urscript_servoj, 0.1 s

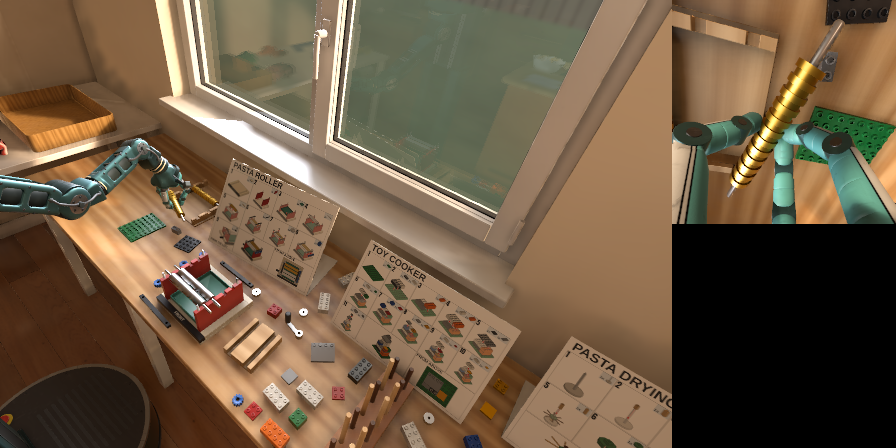R joints -19 42 58 -24 -70 -139, 629 147 69, -3 1 -100, -94 34 3, 13, tips 0 -32 152, 5 3 151, -5 3 148. Torso joints 597. Base. Camera 82 -878 918, 66 40 -64, 58 -81 10
servoj([-0.3307, 0.7302, 1.0187, -0.4242, -1.2303, -2.4225])
rq_move(233)
set_thumb([0.000, -0.032, 0.152])
set_index([0.005, 0.003, 0.151])
set_middle([-0.005, 0.003, 0.148])
set_torso([0.597])
set_base([0.000, 0.000, 0.0000])

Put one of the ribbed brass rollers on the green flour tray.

servoj([-0.3225, 0.7035, 1.1253, -0.5030, -1.4578, -2.2077])
rq_move(218)
set_thumb([0.000, -0.001, 0.137])
set_index([-0.026, -0.016, 0.120])
set_middle([0.021, -0.013, 0.124])
set_base([0.000, 0.000, 0.0002])
